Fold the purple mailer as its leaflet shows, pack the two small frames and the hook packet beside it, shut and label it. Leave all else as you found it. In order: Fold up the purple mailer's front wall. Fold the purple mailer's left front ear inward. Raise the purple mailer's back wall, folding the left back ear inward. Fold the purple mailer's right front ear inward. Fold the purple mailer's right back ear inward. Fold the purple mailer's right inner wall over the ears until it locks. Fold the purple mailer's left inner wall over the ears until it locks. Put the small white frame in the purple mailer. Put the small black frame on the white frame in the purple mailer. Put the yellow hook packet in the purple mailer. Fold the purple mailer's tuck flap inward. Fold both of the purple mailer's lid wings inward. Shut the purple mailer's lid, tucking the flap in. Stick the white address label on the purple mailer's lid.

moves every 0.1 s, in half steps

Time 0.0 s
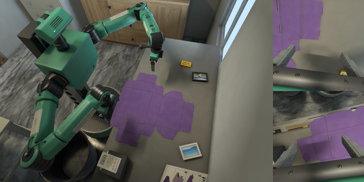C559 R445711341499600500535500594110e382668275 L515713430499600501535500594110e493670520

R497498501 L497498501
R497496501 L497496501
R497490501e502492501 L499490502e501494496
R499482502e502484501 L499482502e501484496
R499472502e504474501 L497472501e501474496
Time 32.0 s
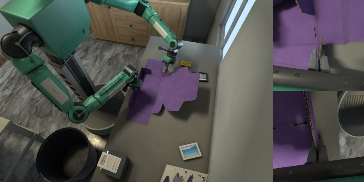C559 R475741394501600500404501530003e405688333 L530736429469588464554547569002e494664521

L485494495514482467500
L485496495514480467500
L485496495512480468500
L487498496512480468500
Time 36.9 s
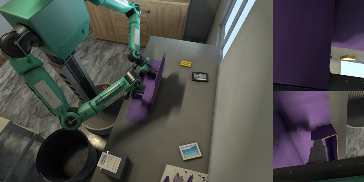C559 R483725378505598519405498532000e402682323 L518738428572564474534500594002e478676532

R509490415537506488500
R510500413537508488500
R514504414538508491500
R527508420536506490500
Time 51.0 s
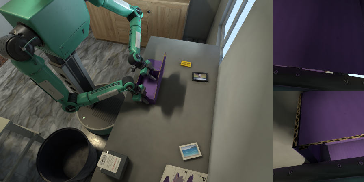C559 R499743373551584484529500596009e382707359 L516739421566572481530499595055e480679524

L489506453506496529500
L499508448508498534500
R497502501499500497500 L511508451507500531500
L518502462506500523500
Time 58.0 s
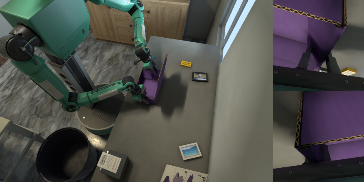C559 R499743373550585484530500595009e382707359 L517736426548584475530511595035e483672531

L503526509518498491500
L501516509514500496490
L500506508509500499500
L500496508504500499483
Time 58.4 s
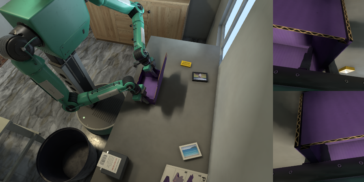C559 R499743374551585484530500596009e382707359 L517739427552584483530501595026e483674527

L503492511
L503492511503498499490
L503490509
L502490507504500499490
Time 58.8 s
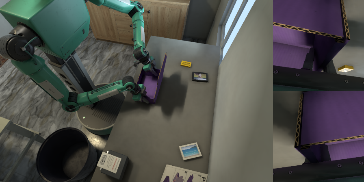C559 R499743374551584485529499596009e382707359 L518738428552584482530502595019e483673529

L502488507504500499490
L501490504504500499491
L501490504503500499493
L499492502503500499494
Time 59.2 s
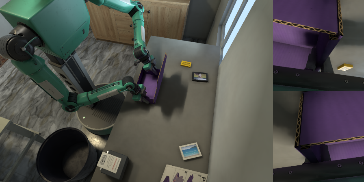C559 R499743374552584486529498596009e382707359 L518736428552584483530501595011e484673529

L499492502501498498495
L497494501500500500495
L497494501500500500495
hold
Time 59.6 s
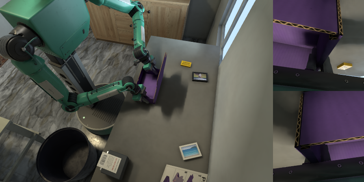C559 R499743374552584486529498596009e381707359 L518736428553584485530499595010e484673528

hold
L500500500497500501507
L500504500499500502500
L501512503502500501500
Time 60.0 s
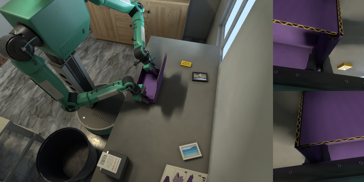C559 R499743374552584485530499596009e382707359 L518737428552584484530499595010e484673528

L501520504504500499500
L500524506507500498500e501504490
L502528507509500497500e502506486
L501534509512500495500e501510482
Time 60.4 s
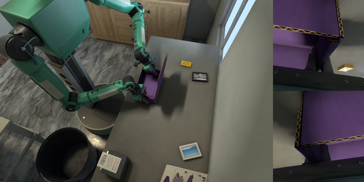C559 R499743374550585484530500595009e382707360 L519739428553584485531497595010e484673527

L503540511516498496500
L503536511516498496507
L502534513518498497500
L502534513516498496507
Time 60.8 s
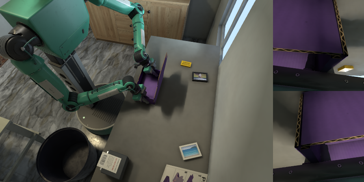C559 R499743374550585484530500595009e383707360 L519742429554583489532491594014e484674525

hold
L503532511509496497507
hold
hold
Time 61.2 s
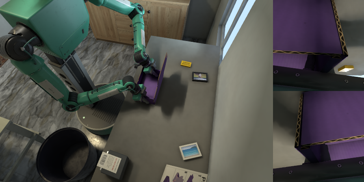C559 R499743374550585484530500595009e383707360 L519743429554584491533490594015e484674524

L503526509505496497490
R497500497499498497510 L502522507501496498500
R497498497 L503516505494496498500
R494494498499498496514 L501508503492498500494
